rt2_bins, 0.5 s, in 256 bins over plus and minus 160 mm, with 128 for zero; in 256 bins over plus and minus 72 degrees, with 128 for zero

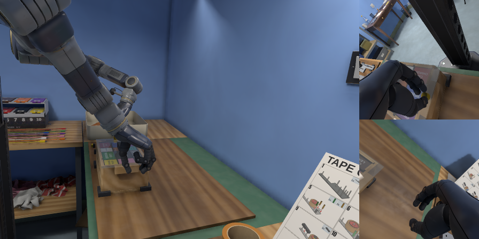R 319 -267 165, 0 0 -100, 100 1 0, 24, tips 15 27 124, 24 66 125, 6 66 125, -10 40 66, -21 39 60. L 315 143 152, -1 -1 -100, 71 71 -1, 7, tips 15 -33 124, 23 -54 125, 6 -57 125, -10 -41 61, -22 -40 55. Base. Camera 172 -905 462, 38 90 -22, 92 -38 8

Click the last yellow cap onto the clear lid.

0 128 128 128 128 128 128 193 128 128 128 128 128 128 128 128 128 128 128 128 128 128 128 107 190 135 128 127 110 187 128 133 128 128 118 128 128 120 128 128 128 130 127 128 130 128 128 128
